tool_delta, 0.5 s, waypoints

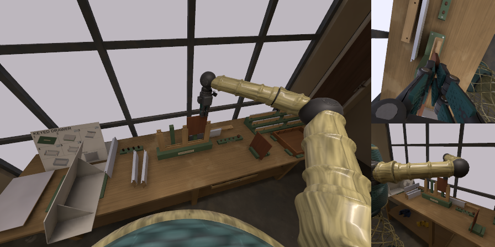R 122 494 668, 0 100 0, 25 0 -97, 7. Base. Head -5 41. Camera 1674, 0 66 76, 100 0 0

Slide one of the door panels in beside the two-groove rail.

R500500571500500501493 B500500500 E499500
